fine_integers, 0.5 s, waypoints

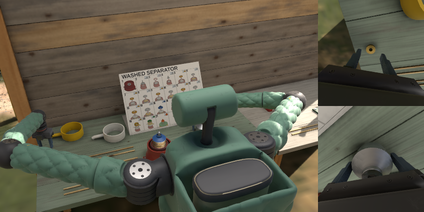R 725 -336 32, 0 0 -100, -30 -95 0, 110. L 850 630 62, 1 0 -100, -38 -92 0, 56. Base. Camera -657 407 1199, 80 -26 -54, -32 -95 -2
72532,-33575,3160,-30999,4788,1,10953,85041,63049,6179,-30786,6127,-76,5572,0,0,0

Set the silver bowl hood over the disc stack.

72447,-33623,3286,-31007,4789,-70,8346,85037,63055,6177,-30773,6123,-66,5572,-3,-3,-1
